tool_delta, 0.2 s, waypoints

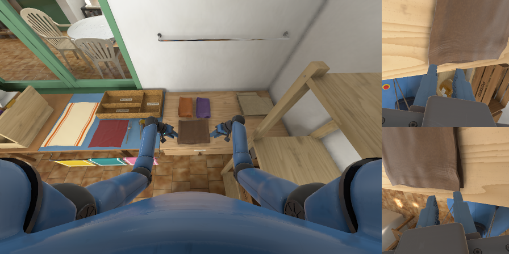R 163 824 444, -52 85 4, 85 52 5, 24. L -116 822 439, 51 86 7, 86 -51 0, 25. Base. Head 0 58. Camera 1717, 0 85 53, 100 0 0

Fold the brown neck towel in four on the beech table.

R502502500497506498504 L510509502505505502503 B500500500
